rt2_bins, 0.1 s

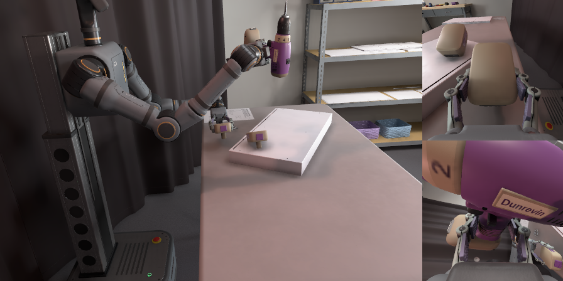R 677 -16 1184, 44 90 -5, 18 -15 -97, 48. L 514 168 824, 8 -96 -25, -100 -7 -3, 72. Camera 469 -1220 1357, -1 92 -39, 100 -2 -6

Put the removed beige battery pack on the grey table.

0 128 127 128 128 127 128 175 127 128 121 127 128 127 106
